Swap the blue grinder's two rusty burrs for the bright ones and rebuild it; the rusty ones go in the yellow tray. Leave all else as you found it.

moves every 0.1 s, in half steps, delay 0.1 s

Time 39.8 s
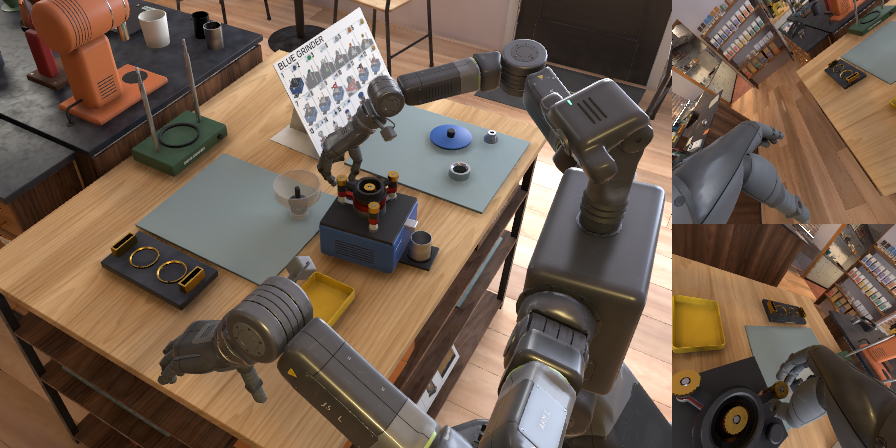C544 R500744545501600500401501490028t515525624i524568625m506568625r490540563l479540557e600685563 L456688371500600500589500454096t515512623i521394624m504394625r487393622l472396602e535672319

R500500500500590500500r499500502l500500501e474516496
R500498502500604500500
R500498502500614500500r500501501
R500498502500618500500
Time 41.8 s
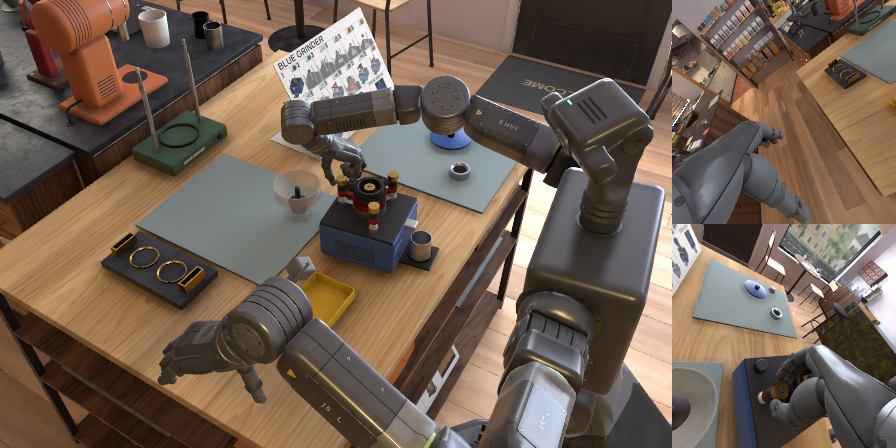C544 R500744545500600500592500539028t515525624i524568625m506568625r490540566l479539559e553686528 L456688371500600500589500454096t515512623i521394624m504394625r487393622l472396602e535672319

R502498500500488500500t501506498i499498499m500498499r500500499l500500499
R502498502500452500500t501511497i499497499m500497498r500500497l500500497
R504498502498412502500t501516495i499494498m500493497l501500497
R506496502498388502500t501514496r500500497e560440554
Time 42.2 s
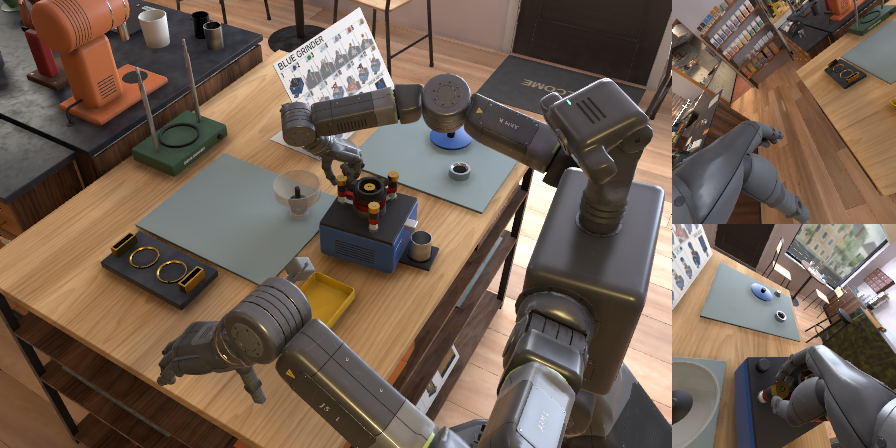C544 R499744545501600500582499558018t516531623i523563624m506564624r490540564l478539557e557681532 L456688371500600500589500454096t515512623i521394624m504394625r487393622l472396602e535672319

R506496502500382500500t501514496i499495499m500494498r500500497l501501498
R504496504500382500500t500514496l500500498e565454550
R504496504500380500500r500500497l500500498
R504496504500380500500l500500498
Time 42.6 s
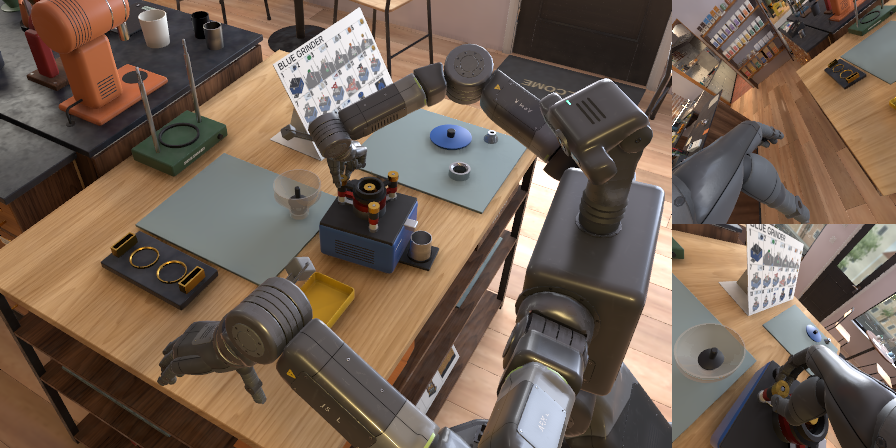C544 R499744545500600500526500597017t517531623i523563625m506563624r491540561l479540555e566674540 L456688371500600500589500454096t515512623i521394624m504394625r487393622l472396602e535672319

R504496504500380500500r500501497l500501498e590490562
R504496504500382502500
R504496504500382502500e592514556
R502496504500390502500t498514496r499501499l500501499
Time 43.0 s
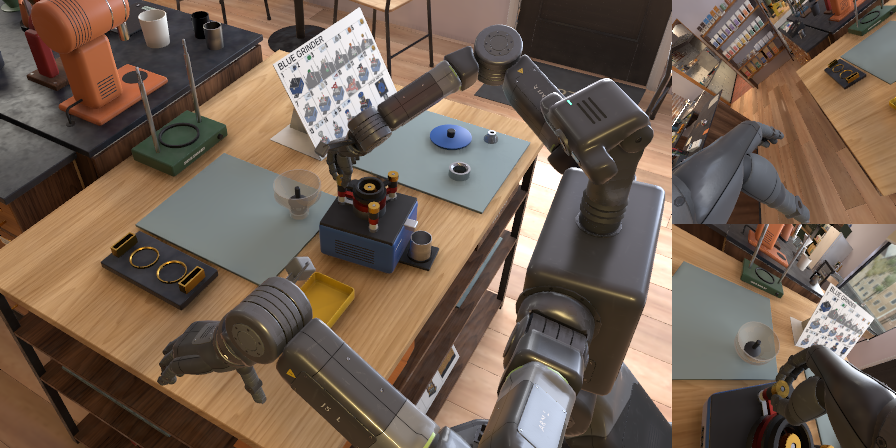C544 R500744545501600500447500585017t517531624i523563625m506563624r491541558l479541553e583671552 L456688371500600500589500454096t515512623i521394624m504394625r487393622l472396602e535672319

R502496504500400500500
R500496504498408500500e550528529
R500498504498416502500t499513496i499494498r500501499l500500499
R500498504498420502500
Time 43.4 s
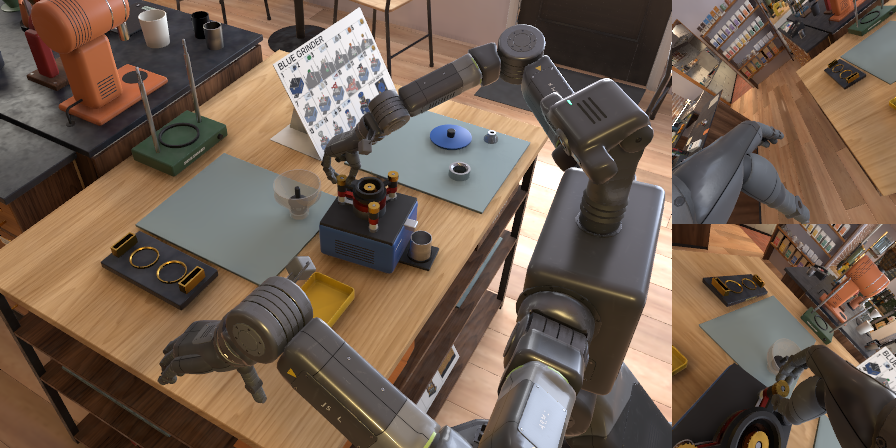C544 R500744545501600501405501530017t516532624i523563625m506564625r490542557l478542552e597676560 L456688371500600500589500454096t515512623i521394624m504394625r487393622l472396602e535672319

R500496504498422502500e513560519
R500496504498420502500e501578518
R500498504500418502500
R500498504500414500500
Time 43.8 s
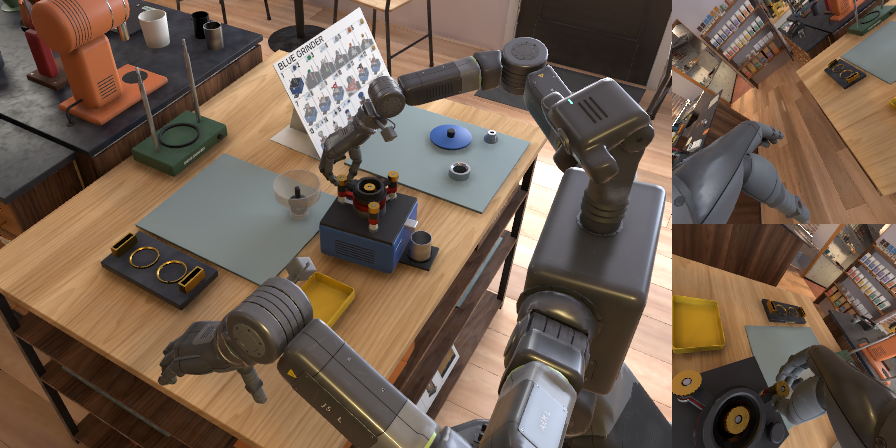C544 R500744545500600500405500470017t516532624i523563625m506564625r490542556l478541551e599690564 L456688371500600500589500454096t515512623i521394624m504394625r487393622l472396602e535672319

R500498502500404500500
R500498502500398500500
R500498502500390500500
R500498500500386500500
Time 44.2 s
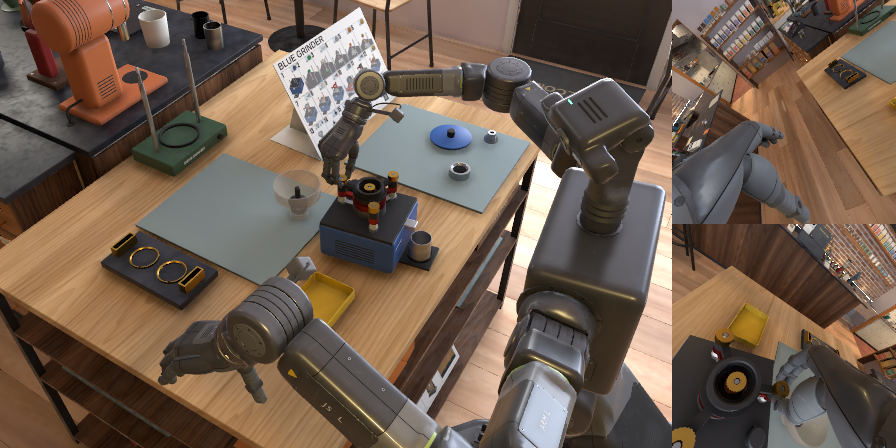C544 R500744545500600501442500418017t516532624i523563625m506564625r490542556l478541551e585697559 L456688371500600500589500454096t515512623i521394624m504394625r487393622l472396602e535672319

R500498500500386498500
R500498500500396498500
R502498498500430498500
hold
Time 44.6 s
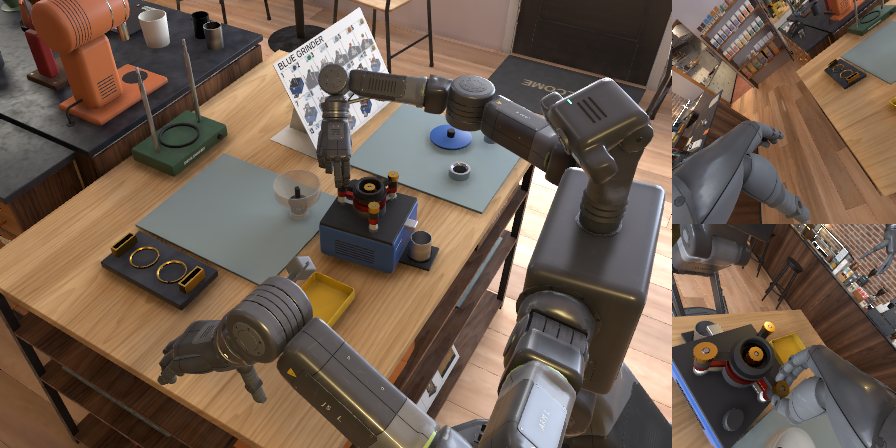C544 R500744545499600500504500400017t516532624i523563625m506564625r490542556l478541551e568699548 L456688371500600500589500454096t515512623i521394624m504394625r487393622l472396602e535672319

hold
hold
hold
Rt499507498i500497499m500496499
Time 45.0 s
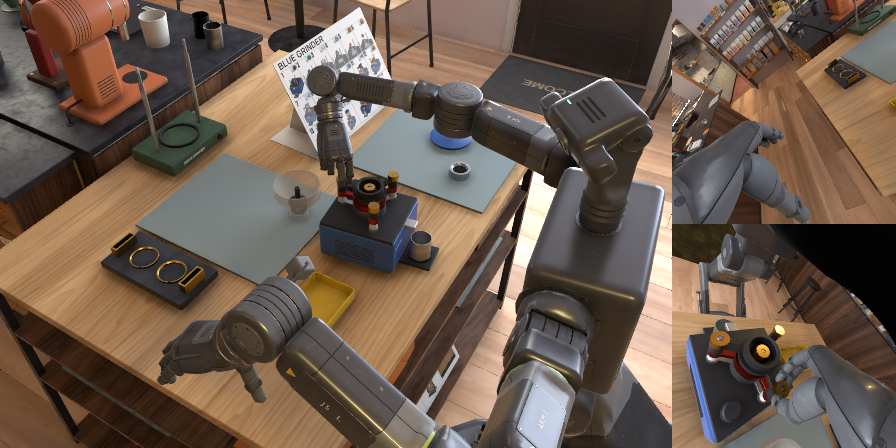C544 R500744545499600499518499402016t516532624i523563625m506564624r490542556l478541551e563698543 L456688372500600500589500454096t515512623i521394624m504394625r487393622l472396602e535672319

R502498498502508498500t500501500i500499500m500499500
R502498500502542500500t500499500i500501500m500501500e545494545
R502498500502578500500t500499500i500502500m500502500
R504498502500604500500t500499500i500503500m500503500
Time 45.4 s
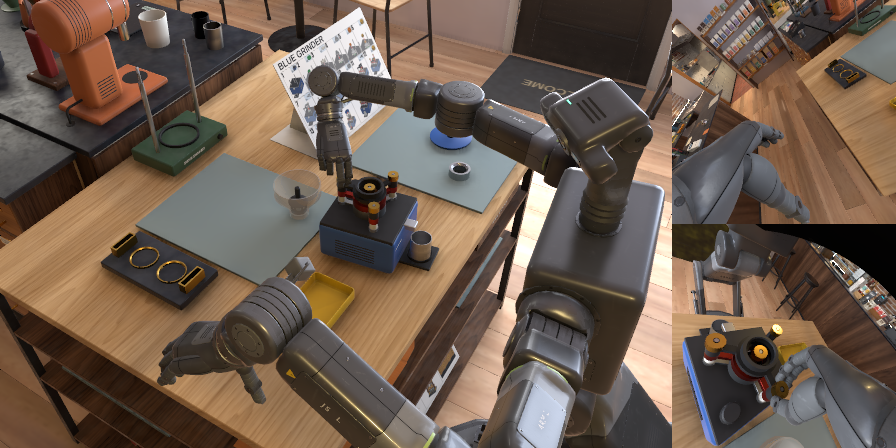C544 R499744545500600501501501400020t516529624i523564625m507564625r490542556l478541551e571698551 L456688371500600500589500454096t515512623i521394624m504394625r487393622l472396602e535672319

R504498502498616500500t500499500i500503500m500503500e625496576
R504498502498616502500m500502500
R504498500498612502500i499500500e599468541
R502494498498602502500t500498500i500499500r500499502l500499502
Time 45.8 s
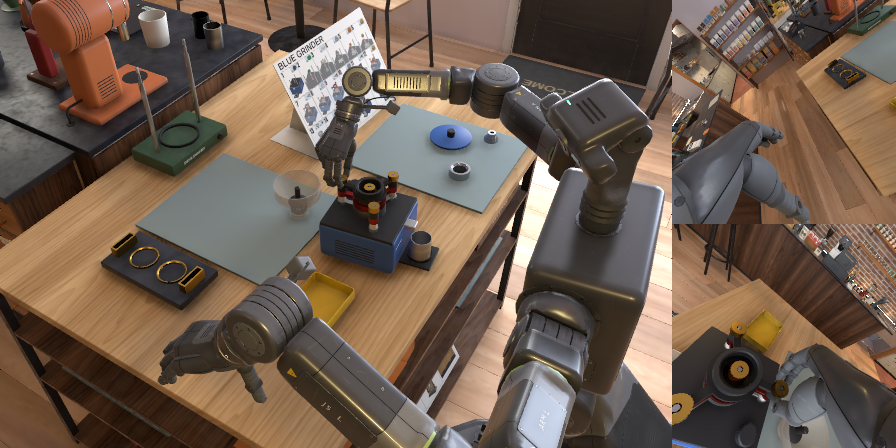C544 R500744545501600501439501421024t516528624i523567625m507567625r490542556l478541551e588697561 L456688372500600500589500454096t515512623i521394624m504394625r487393622l472396602e535672319

R502496498500592502500t499497500i500501500m500501500r500499504l500499503e553452511 Le502498498
R502500500500584502500r500497505l501497504
R502498502500580502500r500499506l501499505
R502498502500580500500
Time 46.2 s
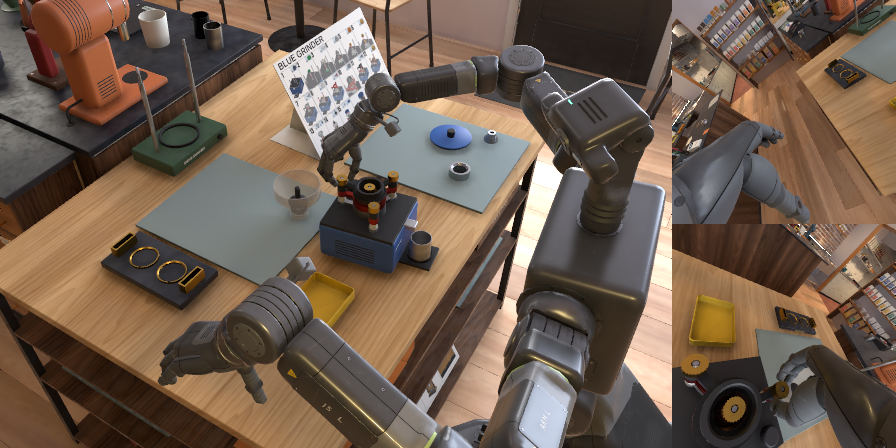C544 R500744545500600500402500480027t515525624i523568625m507568625r490540561l478539555e600687564 L456688371500600500589500454096t515512623i521394624m504394625r487393622l472396602e535672319

R500498500500582500500r500501503l500501503
R500498500500586500500r500500502l500500502e473482488
R500498500500594500500r500500502
R500498502500604500500
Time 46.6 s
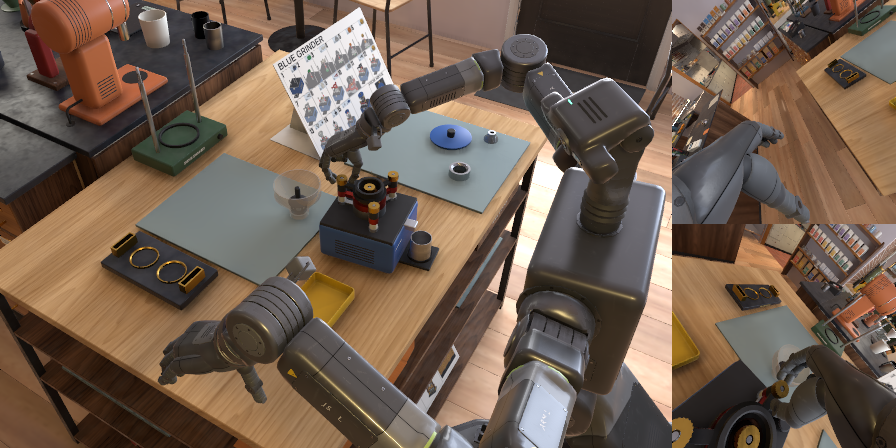C544 R500744545501600500406501535028t515525624i523568625m507568625r490540565l478539559e596682562 L456688371500600500589500454096t515512623i521394624m504394625r487393622l472396602e535672319

R500498502500612502500e425476463
R500498502500618500500
R500498502502622500500
R502498500500624498500e402498436
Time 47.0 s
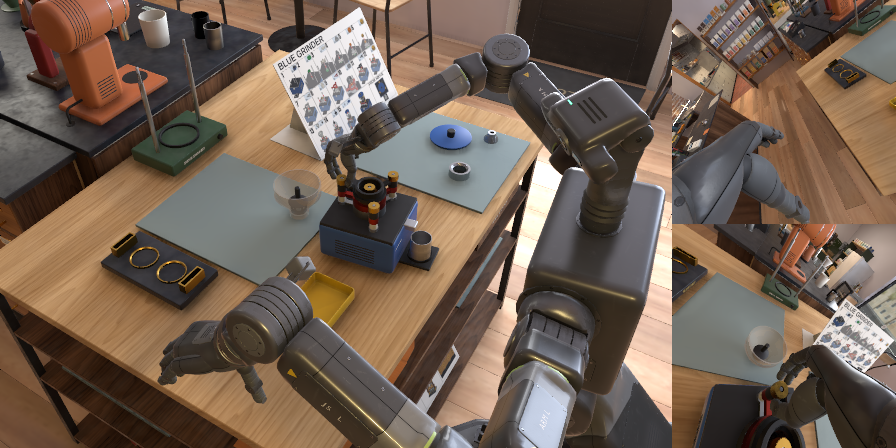C544 R500743545499600499447500585028t515525624i523568625m507568625r490540566l478539559e585679556 L456688371500600500589500454096t515512623i521394624m504394625r487393622l472396602e535672319

R502500500500622498500
R502500500500622498500e415514431
R504502500500622498500e417514425
R504498500500620498500e425516425
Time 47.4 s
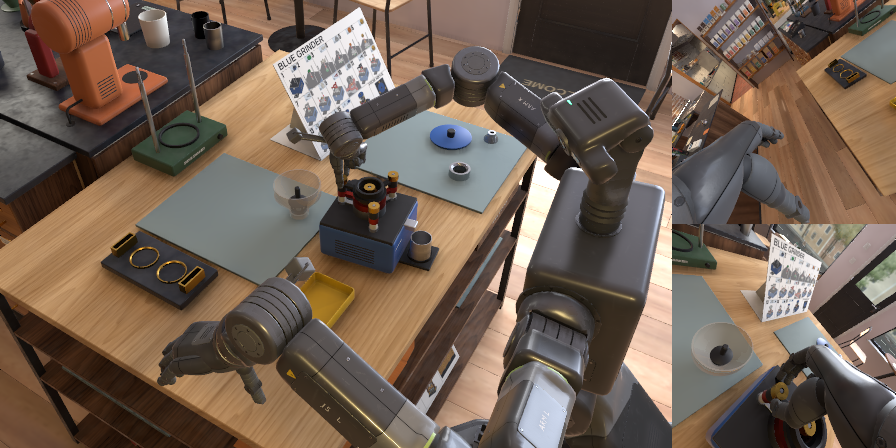C544 R500744545499600500537500593028t515525624i523568625m507568625r490540566l478539559e563681540 L456688371500600500589500454096t515512623i521394624m504394625r487393622l472396602e535672319

R502496498500612498500
R504500500498604498500e443530434
R504502500498578500500e458516445
R502496502500540502500
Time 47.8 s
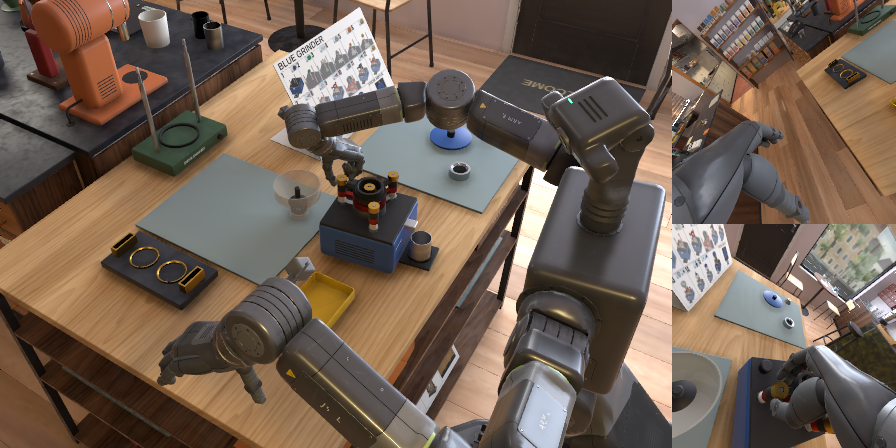C544 R500744545501600500590499543028t515525624i523568625m507568625r490540566l478539559e553685528 L456688371500600500589500454096t515512623i521394624m504394625r487393622l472396602e535671319

hold
hold
R504498502500500500500
hold
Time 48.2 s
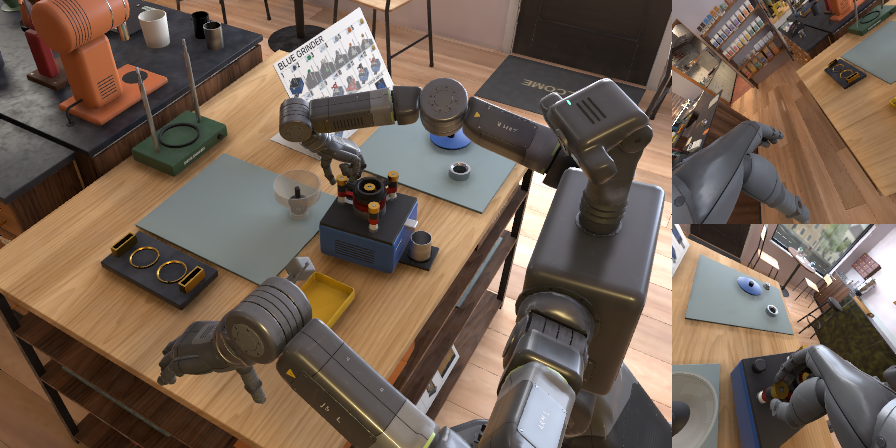C544 R500743545500600500594500533028t515525624i523568625m507568625r490540566l478539559e552686527 L456688371500600500589500454096t515512623i521394624m504394625r487393622l472396602e535672319

hold
R502498500500498500500t500502500m500498500
Rt500508500i501494500m500493500
R502498502500496500500t500505500i501495501m500496501
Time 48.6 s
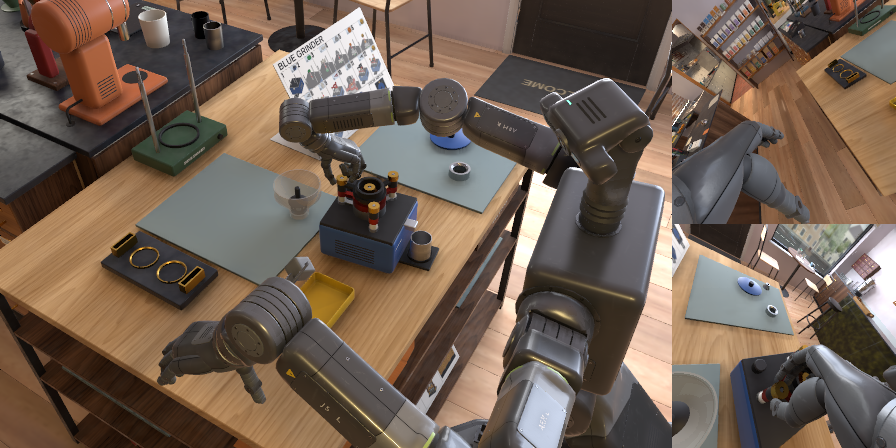C544 R500743545500600500594500533023t515528624i524567625m507566625r490540566l478539559e552686527 L456688371500600500589500454096t515512623i521394624m504394625r487393622l472396602e535672319

R502498502500490500500t500504499i500499500m500499500r500500499
R504498502500454500500t501509497i499499499m500499498r500500497l501500498
R504498502500416502500t501513496i499497498m499496497e543440537
R504496502500388502500r500500497l501501497
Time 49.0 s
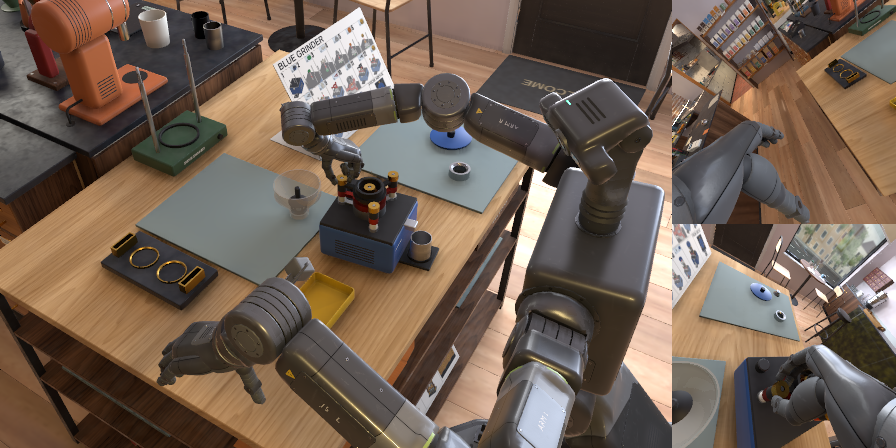C544 R499744545500600500581500559018t516531624i523564625m506564624r490540563l479539557e556680530 L456688371500600500589500454096t515512623i521394624m504394625r487393622l472396602e535672319

R506496502500380500500t500512496i499495498m500496498r500500497
R506496504500380500500t500514496i499494499m500494499r500500497l500500498
R504496504500380500500r500500497l500500498
R504496504500380500500t499514496m500495499l500500498
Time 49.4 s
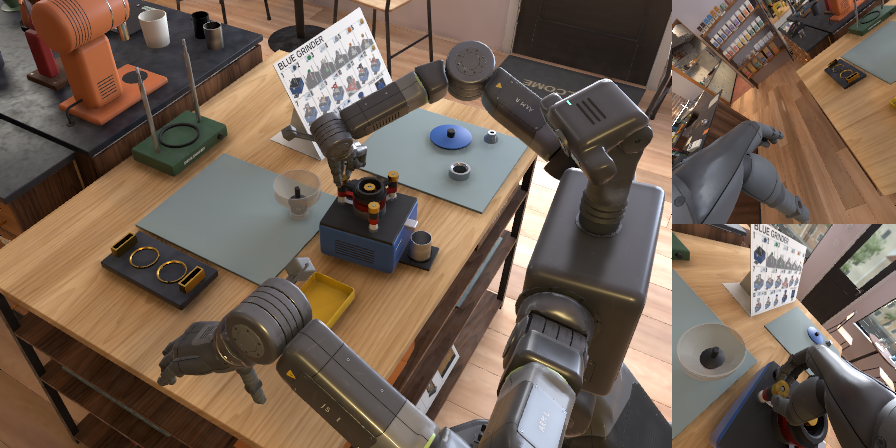C544 R500744545500600500513500599017t517531624i523563625m506562624r490540560l479540555e569671541 L456688371500600500589500454096t515512623i521394624m504394625r487393622l472396602e535672319

R502496504500378500500r500501497l500501498
R502498504500378500500l500501498
R502498504498380502500
R502498504498386502500t498514495r499501498l500501498e588520552
